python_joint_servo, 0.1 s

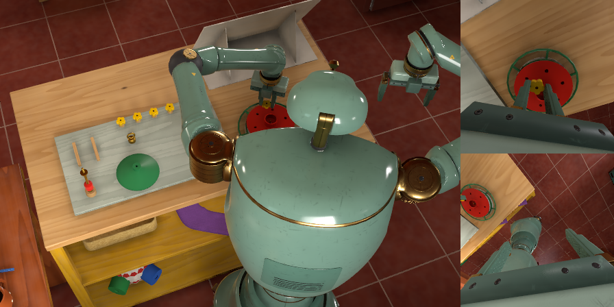R joints 123 57 -82 126 -110 133 -155, 340 -233 1170, 0 -1 -100, 0 -100 1, 110. L joints 95 26 -108 89 112 -84 80, 505 123 877, 1 1 -100, -15 -99 -1, 28. Torso joints 325. Camera -683 128 2393, 54 5 -84, 12 -99 2
right.servo_j([2.146, 1.001, -1.428, 2.206, -1.913, 2.319, -2.704])
right.gripper.move(0.110)
left.servo_j([1.652, 0.452, -1.883, 1.555, 1.946, -1.472, 1.399])
left.gripper.move(0.028)
torso.move(0.325)

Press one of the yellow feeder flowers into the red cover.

left.servo_j([1.638, 0.331, -1.881, 1.510, 1.945, -1.468, 1.475])
left.gripper.move(0.000)
